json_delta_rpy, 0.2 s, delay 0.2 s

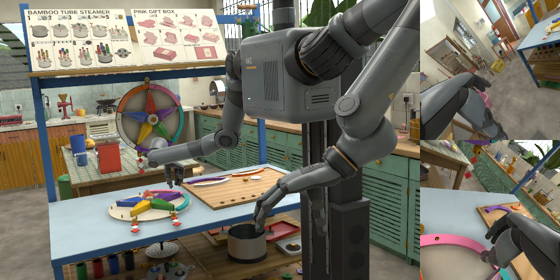R 201 -702 879, 1 -2 -100, -86 -50 0, 25, tips 17 25 124, 25 67 125, 6 66 124, -13 42 59. L 300 367 1083, 18 -10 -98, -86 47 -20, 96, tips 17 13 122, 29 -106 123, 6 -107 125, -18 -107 121. Base. Camera 699 951 1381, -38 -91 -18, -92 40 -7

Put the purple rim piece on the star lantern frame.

{"right": {"position": {"x": -32.2, "y": -14.4, "z": 9.0}, "rotation": {"roll": 0.4, "pitch": -0.1, "yaw": 4.5}, "grip": 0.26, "ring": {"ring_x": 0.1, "ring_y": -0.2, "ring_z": 1.8}}}
